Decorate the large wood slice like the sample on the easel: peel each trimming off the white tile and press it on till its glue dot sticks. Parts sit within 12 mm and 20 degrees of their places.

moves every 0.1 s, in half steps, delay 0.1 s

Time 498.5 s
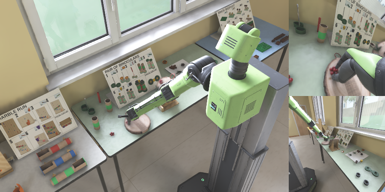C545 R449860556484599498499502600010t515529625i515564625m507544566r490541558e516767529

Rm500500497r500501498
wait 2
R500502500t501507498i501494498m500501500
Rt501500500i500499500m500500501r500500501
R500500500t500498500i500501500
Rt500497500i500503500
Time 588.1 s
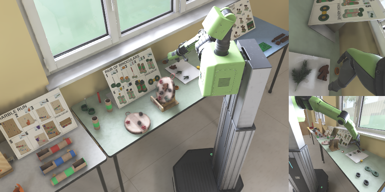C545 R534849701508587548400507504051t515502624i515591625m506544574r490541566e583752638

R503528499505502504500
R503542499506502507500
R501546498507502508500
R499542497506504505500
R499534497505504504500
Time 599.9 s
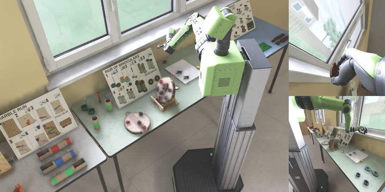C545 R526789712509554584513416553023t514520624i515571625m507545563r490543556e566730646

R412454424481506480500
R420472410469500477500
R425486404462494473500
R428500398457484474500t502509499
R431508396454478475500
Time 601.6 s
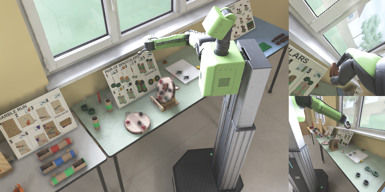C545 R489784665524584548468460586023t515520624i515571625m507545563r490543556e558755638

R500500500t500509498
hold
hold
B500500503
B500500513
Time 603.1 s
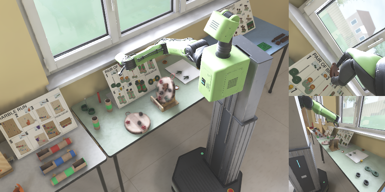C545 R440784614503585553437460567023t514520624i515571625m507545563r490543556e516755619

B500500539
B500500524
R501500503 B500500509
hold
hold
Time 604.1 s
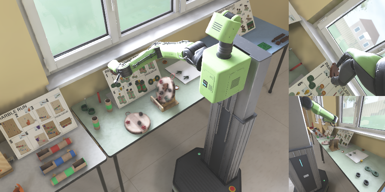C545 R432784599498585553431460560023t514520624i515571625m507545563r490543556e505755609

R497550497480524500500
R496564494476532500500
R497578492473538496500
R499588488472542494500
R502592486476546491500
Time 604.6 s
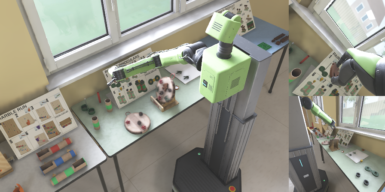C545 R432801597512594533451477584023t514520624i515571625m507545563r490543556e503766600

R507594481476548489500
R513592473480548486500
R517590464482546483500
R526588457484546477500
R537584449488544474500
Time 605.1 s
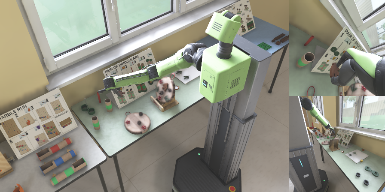C545 R435826589533594504490499600023t514520624i515571625m507545563r490543556e496775580

R550578439491542472500
R560570433495540469500
R563556435498534471500
R560542442502524477500
R550532455504516482500
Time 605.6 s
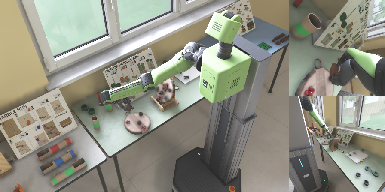C545 R450844572554583484526502597023t514520624i515571625m507545563r490543556e486774559

R537522468503512488500
R521510483
R507504494501502498500
hold
hold
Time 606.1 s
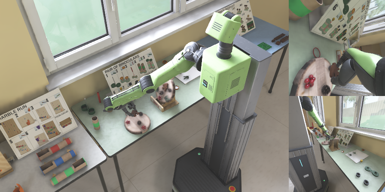C545 R457848566559579482533497594023t514520624i515571625m507545563r490543556e485773552

R499504497497496501500
R501508494497492503500
R502512490502496505500
R502516490508502510500
R502520490509502515500
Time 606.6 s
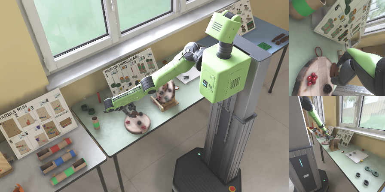C545 R457850565557581483530498595023t514520624i515571625m507545563r490543556e487775553

R504522491506498516500
R503520493504494515500
R503516495501494512500
R502516496500498509500
R501514498499500506500
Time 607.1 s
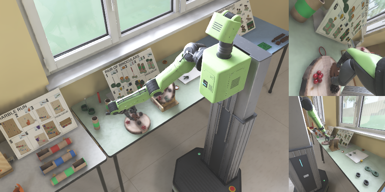C545 R458855563547588488528498596023t514520624i515571625m507545563r490543556e495782554

R500510500
hold
hold
hold
R502506501
R502512501499500502500
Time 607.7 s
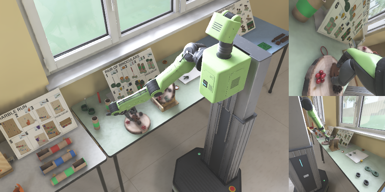C545 R457857563545589488528498596023t514520624i515571625m507545563r490543556e495783554

R502512501499502502500
R500510500
R500508500
R500506500
R500504500
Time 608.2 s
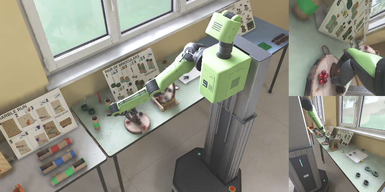C545 R458860563544589488529499596023t514520624i515571625m507545563r490543556e494782553

hold
hold
R500502500500500500500
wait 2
Rt501504500i501495500
R500500500t500499500i500499500
Rt500498500i500501500
Rt500497500i500503500
R501498498t500496500i500504500
R501496498
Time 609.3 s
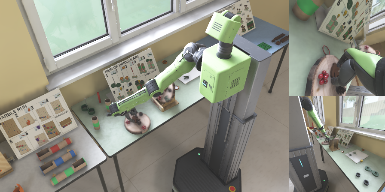C545 R457860563544589487529499596026t513518624i514574625m507545563r490543556e494782553

R500494500i500503500m500499502r500499502
R500488500501500498500t501499500m500499505r500499505
R500478500501498498500m500498507r500499505
R497470501501496498500i501501500m500499507r500499506
R484466506497490501500t501500500m500500506r500499505
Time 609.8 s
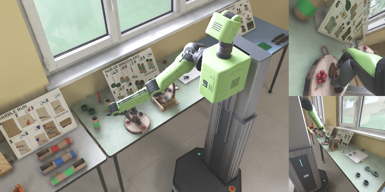C545 R457857563545589488529498596030t514515624i514578625m507544568r490542560e495783554

R465464513491484505500r500499504
R445454519490476511500
R433440522491472520500r500500501
R432426528495468531500r500500501
R437416531502466538500
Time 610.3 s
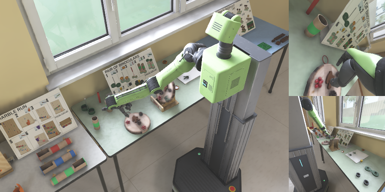C545 R447846567539591490512506599031t515515624i515578625m507544574r490540565e495782561

R452412528506466545500
R466412526509470546500
R477412522510470544500
R480412519510470544500m500500501
R485412517513468543500
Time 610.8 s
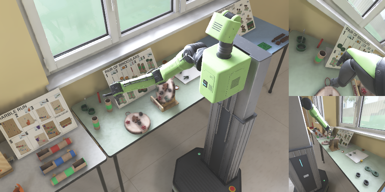C545 R433823575503600502481498598031t515515624i515578625m507544574r490540566e504781581

R488408516515464540500
R491406514516462536500
R493408510521462532500
R495416506521464525500
R495428502522468519500
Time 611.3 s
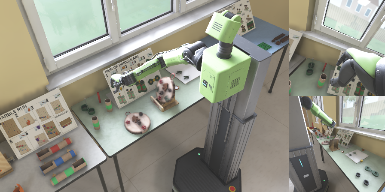C545 R429798579466593511455473585031t515515624i515578625m507544575r490540566e510767604

R496444500519476511500
R496460498515484507500
R496478498509490504500
hold
hold
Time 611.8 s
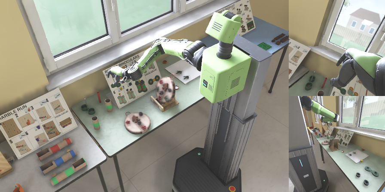C545 R427785580453587517442456569031t515515624i515578625m507544575r490540566e508750614

hold
B500500498
B500500489
B500500477
R502500501 B500500464
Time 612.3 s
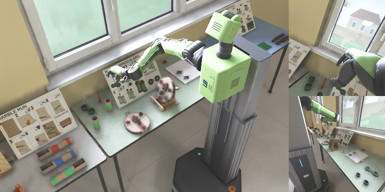C545 R427785580453587517443456569031t515515624i515578625m507544575r490540566e509750615

R503500503 B500500453
B500500442
B500500434
B500500428
R502500501 B500500423
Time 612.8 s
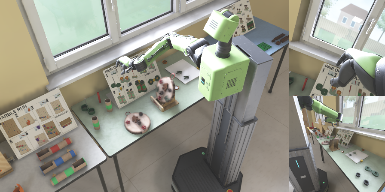C545 R441785609457587525457456578031t515515624i515578625m507544575r490540566e527749628

B500500421
B500500420
B500500421
B500500424
B500500430
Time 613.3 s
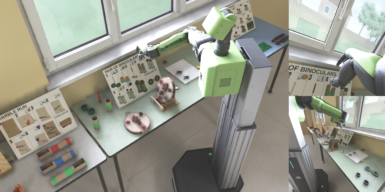C545 R473785647466587537481456588031t515515624i515578625m507544575r490540566e561749641

B500500438
B500500447
R498498499 B500500457
B500500468
B500500480
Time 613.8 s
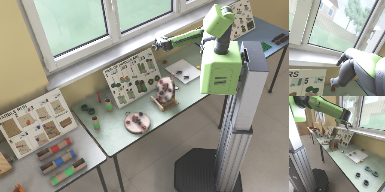C545 R503785669475587543500456590031t515515624i515578625m507544575r490540566e587749643

R499498497
R497498497
hold
hold
hold
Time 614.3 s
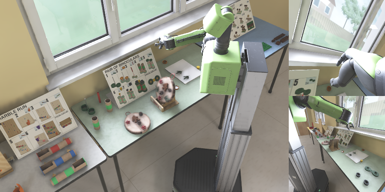C545 R508785671476587544503456590031t515515624i515578625m507544575r490540566e591750643

R502504501i500499500
R507520508499498497500t501509500i500491500
R513542515498496495500t501512500i500488500
R521566525496492494500t500511500i500489500
R531584532494490495500t500502500i500496499m500500499r500500499
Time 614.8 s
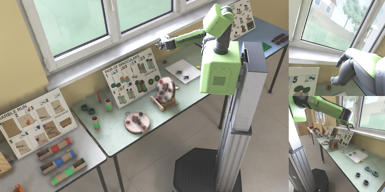C545 R509789673477588543501456590020t515522624i515571626m507544575r490540566e592749643

R540600536489486495500t499500500i500498500m499500500r500499500
R548608535485484495500t500499500i500498500r500499500
R555610530478480494500t500505499i500494499m500500498r500500499
R561610520476478491500t500501500i500499500m501500500r500501500
R568604501474472486500t500505499i500496499m500500499r500501499
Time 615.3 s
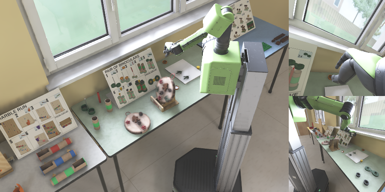C545 R520815681477593529487467594012t515527624i516564625m506544574r490540566e598740645

R574598479474466479500t500500501i500503501m500500501r500500501
R574586459477460474500t500502500i500499500
R574574446479456473500t500499501i500503501
R568560443482458476500
R560550446486462483500
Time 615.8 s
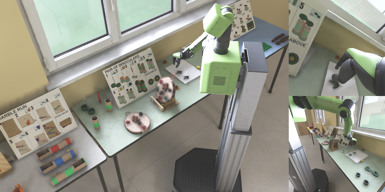C545 R539840674491599503453493588009t515529624i516563625m506544574r490540566e604739643

R547536456489470486500i499501500
R537524467491478491500
R520512481495488496500
hold
hold
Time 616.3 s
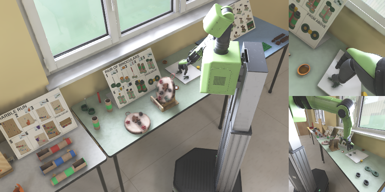C545 R551849664502600493433506574011t515528625i515565626m507544574r490540566e609740641

hold
R508512502498500504500
R516526503497500505500
R521538503498500510500
R518544504497498512500
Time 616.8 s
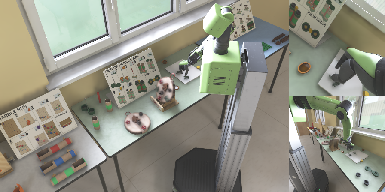C545 R552851664500600492433506574011t515528625i515565626m507544574r490540566e612743639

R512544503499498511500
R504538500501498507500
R501528498502500505500
R500518500
hold
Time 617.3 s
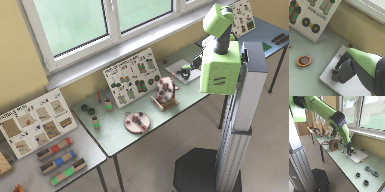C545 R555861664492599492432501573011t515528625i515565626m507544574r490540566e617757629

hold
R500500500500500500500
Ri500501500
Rt500505500i501495500
R500500500t500506500
Rt500506500i501494500
Rt500505500i500494500
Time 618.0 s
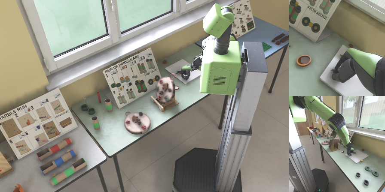C545 R555862664492599492432500573006t515532625i516561626m507544574r490540566e617759628

R500500500t500505500i500498500
Rt500503499i500497499
Rt500506497i501493497m500500498r500500498
Rm500500497r500500497
Rt500507498i501492498m500500497r500500497
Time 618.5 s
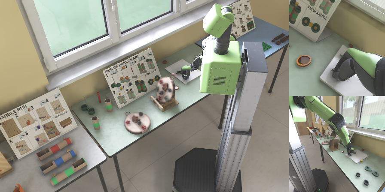C545 R555862665492599492432500573001t515535624i516558625m507544573r490540565e617759628

Rm500500497r500500497
Rm500500497r500500497
hold
Rt501507498m500500497r500501498
hold
hold
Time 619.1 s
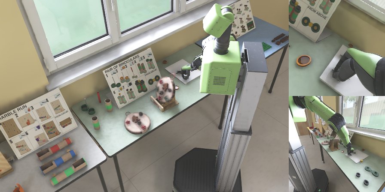C545 R555862665492599492432500573001t515535624i516558626m507544568r490541560e617759628

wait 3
Rt502511497i502490497m500500499r500501498
R500496500m500500497
R500494500i502489496r500501498
R498490499498498499500t501511497m500501498r500501498
R498484499m500501498
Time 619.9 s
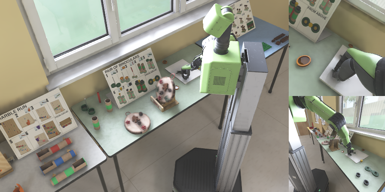C545 R555862665492599492432501573000t515536624i516558626m507544564r490542557e617758629

R500480500499498497500
R502482501497498497500
R500484500
R500490500498498499500
hold
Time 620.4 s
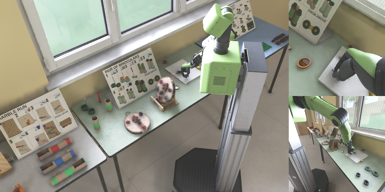C545 R555857665494599490431503572001t515536625i516558626m507545563r490543556e616752633

hold
hold
R495490502508492493500
R489478506518482484500
R483466512527474475500
R483460514534468469500
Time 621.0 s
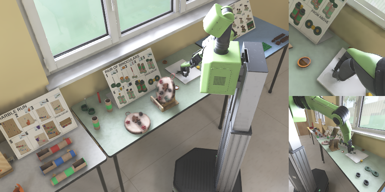C545 R554856665498600493427503569001t515536625i516558626m507545563r490543556e615749635

R483450514539464463500
R480442515543462458500
R480436515546462457500
R479430512549464456500
R478420510550466455500
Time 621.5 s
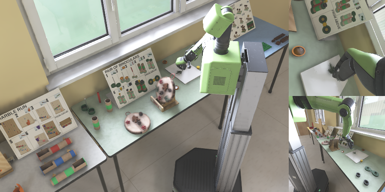C545 R550841671528589535410511543001t515536625i516558626m507545563r490543556e604737644

R474408508551468455500
R464392501551472455500
R452376489551476462500
R436368466540484476500
R420370443523490493500
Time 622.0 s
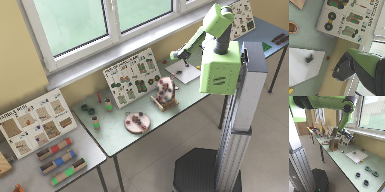C545 R541814673539549578409531526001t515536625i516558626m507545563r490543556e595730648

R407394420502492514500
R399418400486488531500
R396442386473484540500
R396462377465482543500
R403480367462480540500
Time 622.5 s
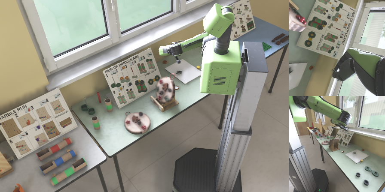C545 R517789651524554581403518516001t515536625i516558626m507545563r490543556e595757639

R413492360459478536500
R419502355457478531500
R427512354457480522500
R429530357455482508500
R433548363456484495500
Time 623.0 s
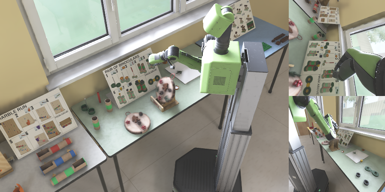C545 R494789614492583556400492497001t515536625i516558626m507545563r490543556e577793605

R437572369461480475500
R443590376467472458500
R452596390474464446500
R465594404482458443500
R479586422488454446500
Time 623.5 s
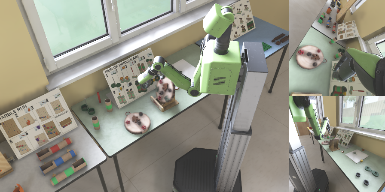C545 R479809580509596526404515476001t515536625i516558626m507545563r490543556e555800567

R488576435489450447500
R496566447492446450500
R500562458492442455500
R506556468491440458500
R509550476489440462500
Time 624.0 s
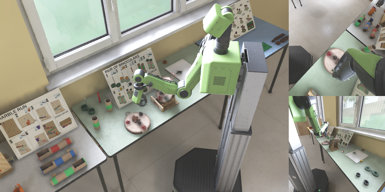C545 R477828565541586531443550435001t515536625i516558626m507545563r490543556e537793559

R513546486485438465500
R514542493482436467500
R516536499478436472500
R517530501474436475500
R520526505470436479500
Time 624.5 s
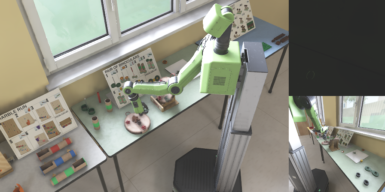C545 R480840562545577545505548412001t515536625i516558626m507545563r490543556e525785559

R518522508466438482500
R515520509462438487500
R509518509459438490500
R506516507457440493500
R502512505455442497500
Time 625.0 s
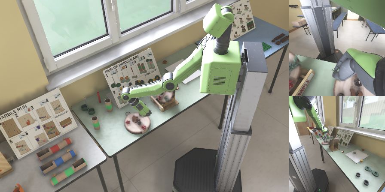C545 R484846564531586541560516422001t515536625i516558626m507545563r490543556e517778562

R499510502455448501500
R496508500461456504500
R495506497470466504500
R495504497477474503500
R495502497486484502500
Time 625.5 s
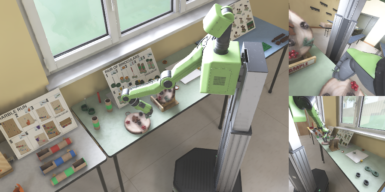C545 R483849564518597518588493454001t515536625i516558626m507545563r490543556e514775563

R498500499t502511496
hold
hold
hold
hold
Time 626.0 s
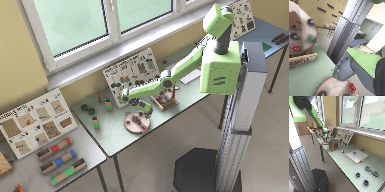C545 R482850563515598513591491460001t516536624i516558626m507545563r490543556e514775563

R499510502500500504500
R499520502498500508500
R499528502499500511500
R499530502499500511500
R500528500498500510500
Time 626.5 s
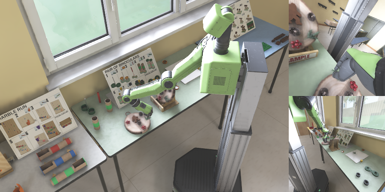C545 R482854564510599513592496460001t516536624i516558626m507545563r490543556e516777563

R502524501498498508500
R500518500499498506500
R500514500
R500510500501500503500
R499506502
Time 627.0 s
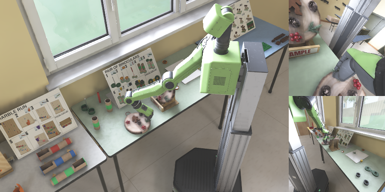C545 R482859564505599512592500461001t516536624i516558626m507545563r490543556e517778563

hold
R500502500
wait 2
Rt501506499i501495499
R500500500t500501500i500499500
Rt500499500i500501500
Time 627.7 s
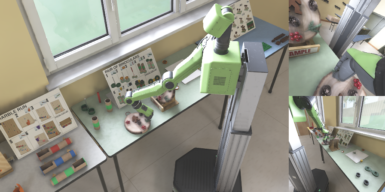C545 R482860564504599512592501461001t516535624i516558626m507545563r490543556e517778563

R500498500t500497500i500502500
Rt500496499i499504499
R500498500t500497500
R500496500m500500502r500499502
R500492500m500499505r500499505
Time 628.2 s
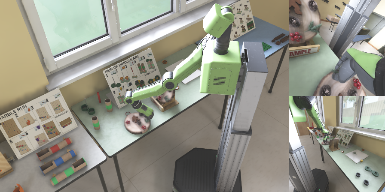C545 R482859564504599512592501461008t515531624i516562625m507545563r490543556e518779563

R500486500499500497500m500497506r500498506
R500480500501502498500m500500505r500498506
R495478502507512503500m499500504r500499505
R491480505513524510500m499501504
R486474507521534516500m500500502
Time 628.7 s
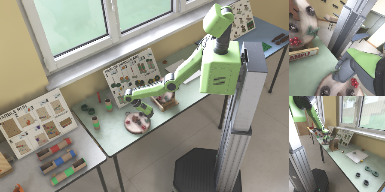C545 R481855564503599515590504456008t515530625i515563625m506544570r490540565e520781563

R484466510523544522500m500500502
R483456514526554530500m500500502
R484450519523560535500
R487442523522560539500m500500502
R491436529516562541500
